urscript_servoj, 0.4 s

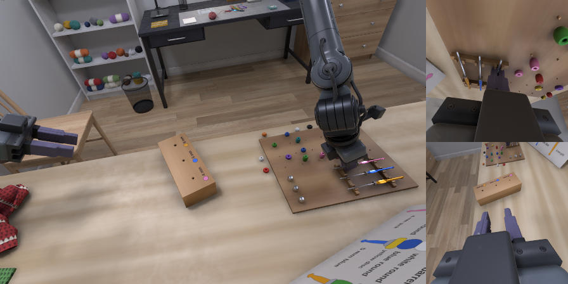R joints 2 68 -65 99 -20 28 10, 211 -225 191, 6 85 -52, 100 -7 0, 30. L joints 6 27 -32 61 -5 -61 -63, 385 421 27, 6 43 -90, -99 13 -1, 2. Torso joints 786. Base. Camera 648 17 512, -70 14 -70, 29 95 -10
servoj([0.0380, 1.1899, -1.1334, 1.7299, -0.3463, 0.4855, 0.1686]) # right
rq_move(172) # right
servoj([0.0967, 0.4773, -0.5571, 1.0713, -0.0898, -1.0721, -1.0935]) # left
rq_move(251) # left
set_torso([0.786])
set_base([0.000, 0.000, 0.0000])

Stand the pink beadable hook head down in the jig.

servoj([0.0380, 1.1905, -1.1335, 1.7290, -0.3464, 0.4864, 0.1682]) # right
servoj([-0.0829, 0.4575, -0.2374, 1.3821, -0.2582, -1.1759, -1.0741]) # left
rq_move(255) # left
set_base([0.000, 0.000, -0.0001])
